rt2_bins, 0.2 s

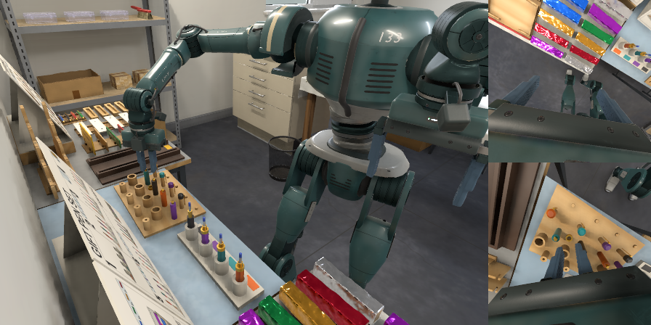R 366 -472 867, 1 0 -100, -44 90 0, 23. L 371 200 1101, 0 0 -100, 0 -100 0, 110. Base. Camera 837 224 1355, -70 -51 -51, -60 80 2

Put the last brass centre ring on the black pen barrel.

0 128 127 126 128 128 128 203 128 128 128 128 128 128 0 128 128 128
